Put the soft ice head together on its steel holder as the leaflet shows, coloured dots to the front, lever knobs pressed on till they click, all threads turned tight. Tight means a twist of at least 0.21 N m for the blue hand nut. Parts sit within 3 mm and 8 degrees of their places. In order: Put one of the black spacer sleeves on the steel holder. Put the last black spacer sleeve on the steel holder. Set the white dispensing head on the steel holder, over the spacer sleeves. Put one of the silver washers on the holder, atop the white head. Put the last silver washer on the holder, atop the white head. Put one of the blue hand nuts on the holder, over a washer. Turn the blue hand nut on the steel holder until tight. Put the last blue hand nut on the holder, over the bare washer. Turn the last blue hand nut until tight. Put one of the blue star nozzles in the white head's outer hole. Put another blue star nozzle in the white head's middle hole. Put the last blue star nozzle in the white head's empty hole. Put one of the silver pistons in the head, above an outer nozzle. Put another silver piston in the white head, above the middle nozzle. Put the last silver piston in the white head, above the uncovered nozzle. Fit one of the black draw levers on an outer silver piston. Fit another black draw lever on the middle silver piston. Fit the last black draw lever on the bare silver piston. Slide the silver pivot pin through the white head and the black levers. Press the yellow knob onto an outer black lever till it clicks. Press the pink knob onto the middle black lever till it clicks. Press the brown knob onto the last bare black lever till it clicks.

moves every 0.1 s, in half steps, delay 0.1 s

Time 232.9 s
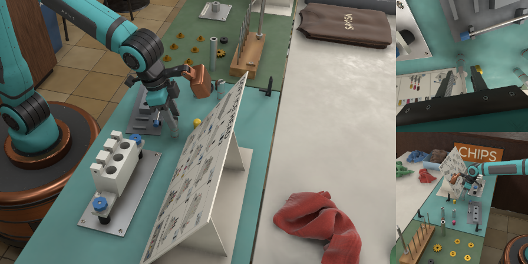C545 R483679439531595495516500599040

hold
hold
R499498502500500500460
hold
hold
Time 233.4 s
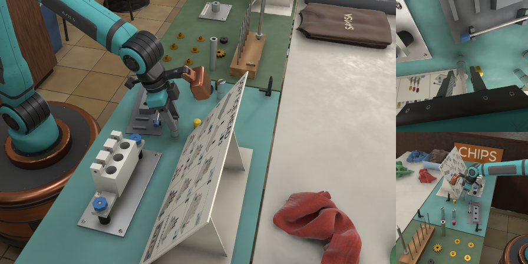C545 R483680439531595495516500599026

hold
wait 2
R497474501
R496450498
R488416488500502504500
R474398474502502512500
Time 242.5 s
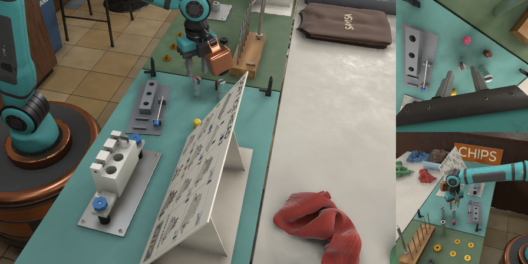C545 R499671486500600500589500545040

hold
hold
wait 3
R497498497
hold
hold
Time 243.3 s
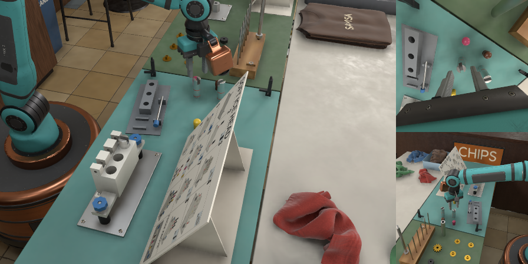C545 R499671486500600500589500545040

hold
hold
R494510498500498500500
R493524495500496500500
R493534495
R495536496500496500500
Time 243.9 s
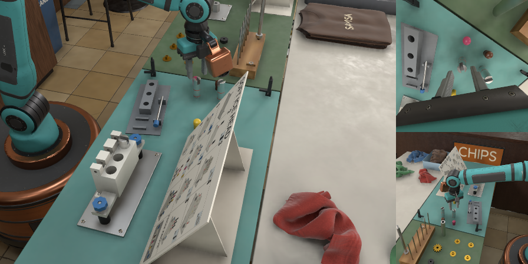C545 R499673485500600500589500546040

R496530498
R496524500
hold
R498504499
hold
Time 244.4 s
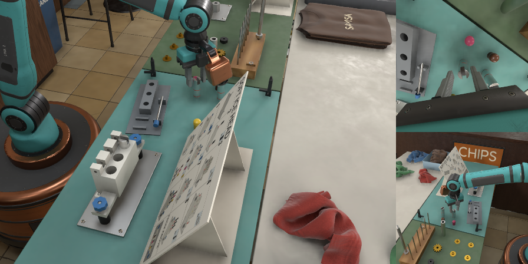C545 R498680485500600500588501547040

hold
R500498500501500498460
hold
hold
hold
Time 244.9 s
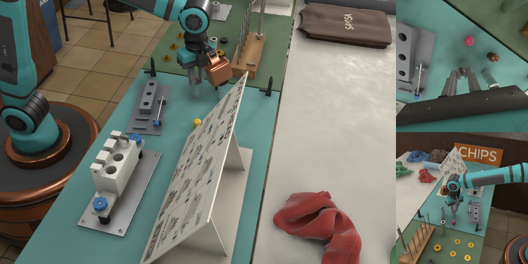C545 R499680485500600500588500547023

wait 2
R497478501
R496456498
R490428487500498500500
R483414469500492500500
R469418441500484500500
R456432414500478500500
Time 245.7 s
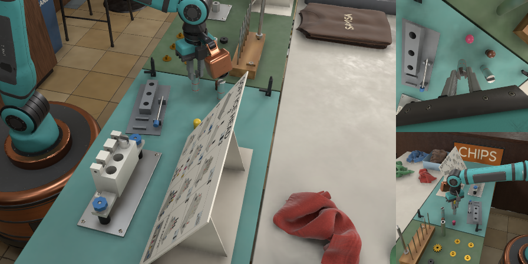C545 R498671483500600500587500549023

R447446395500474500500
R444452387500472500500
R442454386498472499500
R442454386497472501500
R443454384497472501500
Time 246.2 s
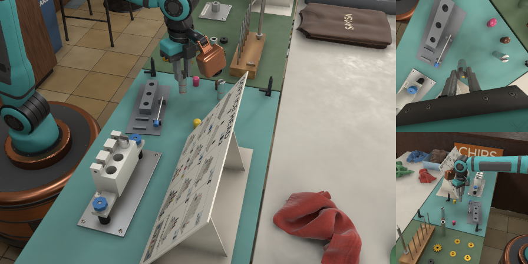C545 R487659463501600501577499564023

R443454384499470502500
R443454384500470500500
R440456385500470500500
R440454385498472499500
R442454386498472499500
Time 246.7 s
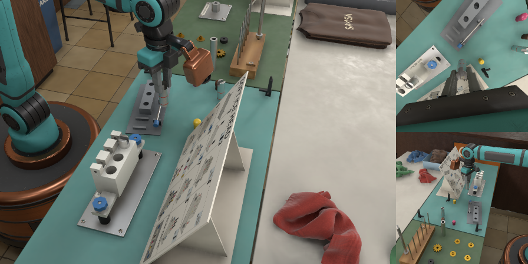C545 R475650438500600501561499579023

R442454386497470501500
R443456384499470502500
R443464384499470502500
R443472384500470500500
R443486389500472500500
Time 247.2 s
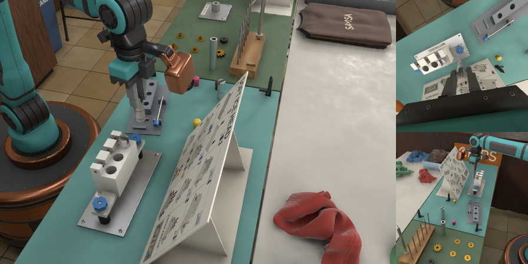C545 R463641414500600501543499590023

R447502399500474500500
R460528424497480501500
R475548452497488501500
R487550479
R494540493
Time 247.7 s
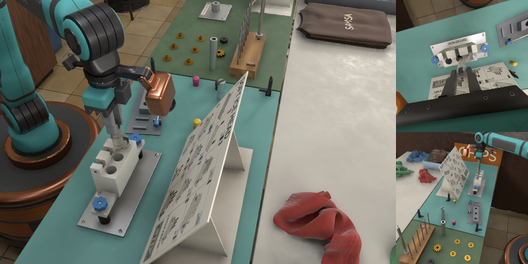C545 R453643394500600501527499596023

R498522499
R499510502
hold
hold
hold
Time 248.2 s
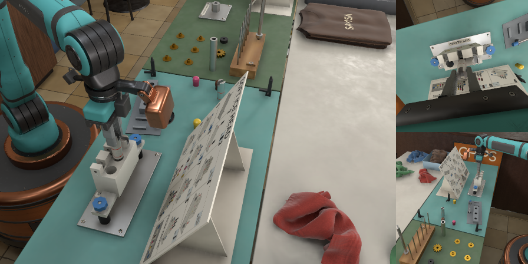C545 R452649393500600500526500597023

hold
hold
R498496504
R499496506
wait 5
R497500503
R497502503
R497504503
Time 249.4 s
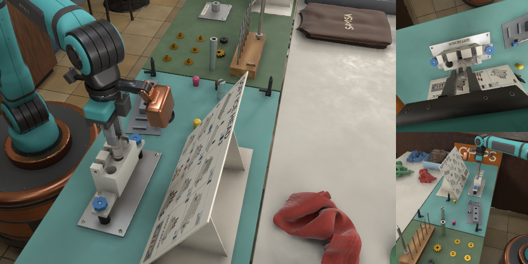C545 R452649394500600500526500597023

R497504501
R497506501
R499506502
R498506504
R498506504
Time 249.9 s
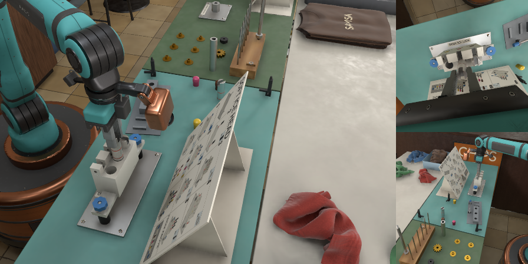C545 R452651393500600500526500597023

R498508504
R498508504
R498510504
R498510504
R501510503
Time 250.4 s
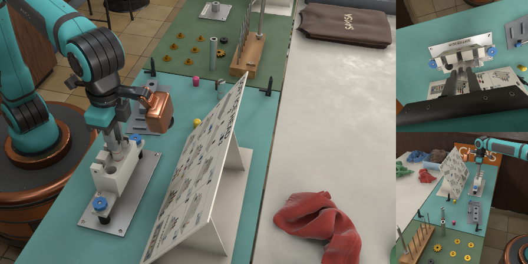C545 R452653393500600500526500597023

R501510503500500500500
R498510504
R498510504
R498510504
R499510502
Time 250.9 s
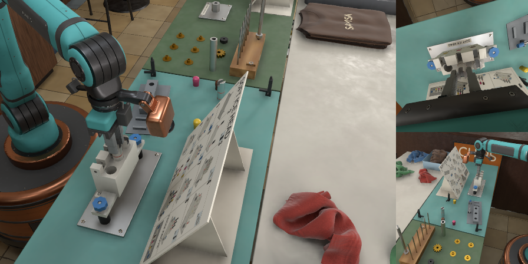C545 R452656393500600500526501597023

R499512502
R498510504
R498510504
R498510504
R498510504
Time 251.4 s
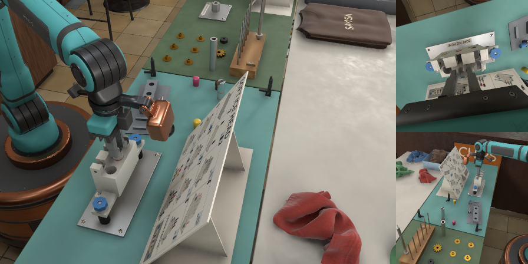C545 R452659393500600500526500597023

R499510502
R499510502
R499510502
R498508504
R498504504
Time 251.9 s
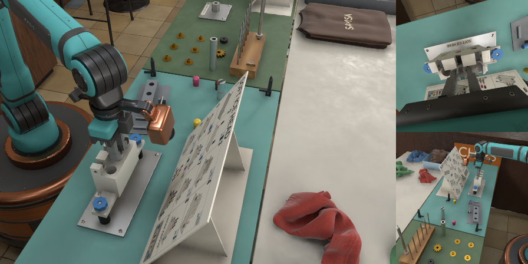C545 R452662393500600500526500597023

hold
hold
R499500502500500500510
R499500502500500500506
hold
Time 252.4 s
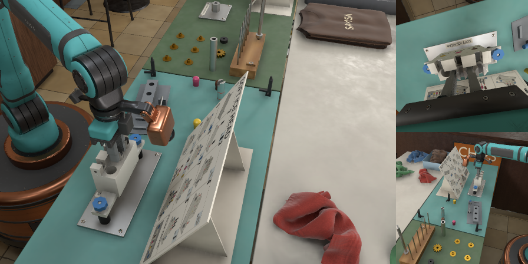C545 R452663393500600499526500597033

hold
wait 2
R500476504
R503456508500502500500
R512440523500512500500
R527444540500526500511
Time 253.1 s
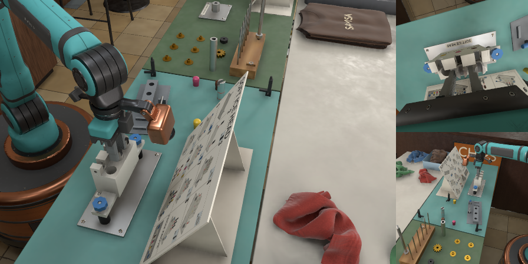C545 R452660394500600500526500596029

R547460568500548500500
R565480593500566500500
R576496608500578500500
R580506614500582500500
R580514614501582498500
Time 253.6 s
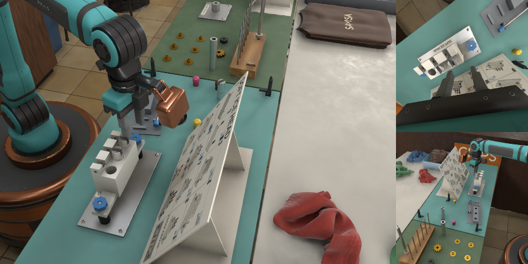C545 R463653407500600500558501581040

R580520614501582498500
R580522614501582498500
R580524614501582498500
R580526614501582498500
R580526614500582500500
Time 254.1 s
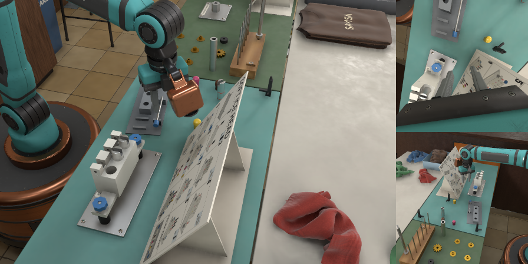C545 R480657431500600500594500533040

R580526614500582500500
R580526614500582500500
R580526614501582498500
R580524614501582498500
R580524612501582498500
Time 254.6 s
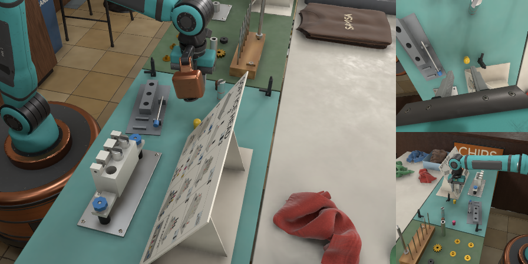C545 R498664455499600499596500474040

R579526610503580499500
R572524602503574499500
R562522589503564499500
R546518565501548498500
R530514543500532500500
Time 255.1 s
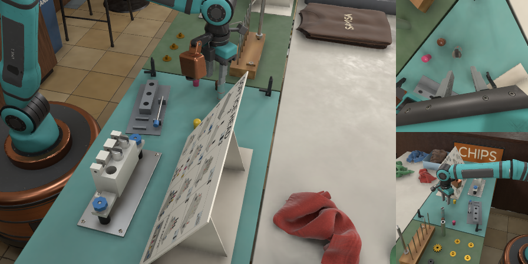C545 R514669477500600499567500426040

R514508523500518500500
hold
R499498502
hold
hold
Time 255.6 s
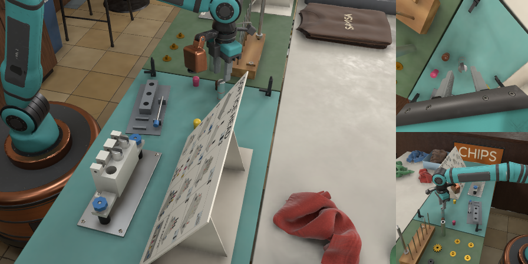C545 R518671483500600499555500417040

hold
hold
R497496497
hold
R497498497
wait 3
R497510497
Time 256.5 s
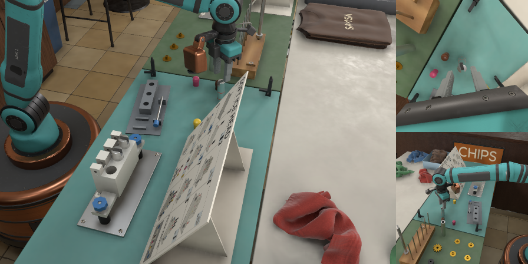C545 R518672482500600499556500417040

R495522496
R495534496
R496538498
R498532499
R498522499
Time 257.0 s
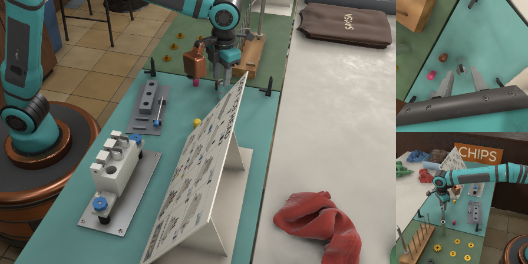C545 R518677482500600499556500417040

R498512499
hold
hold
hold
hold
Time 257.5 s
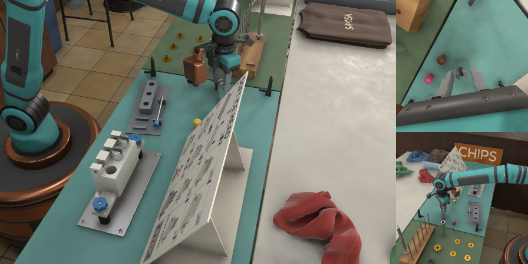C545 R518680482500600499555500417040

R497496501501500498460
hold
hold
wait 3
R496476498
R495452496500498500500
